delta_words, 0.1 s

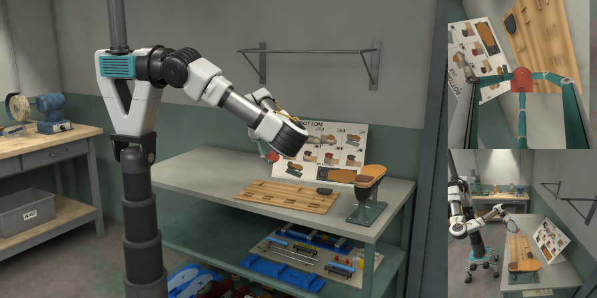R 185 515 1682, 38 81 45, -89 45 -5, 46, tips 0 -28 199, 24 14 199, -27 16 199. Base. Camera 1501, -1 27 96, 100 3 0

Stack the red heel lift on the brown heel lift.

R right 29 up 15 near 27 tipaway 3 cw 12 tipleft 3 close 15t500512497i484491495m516491496 B500500500
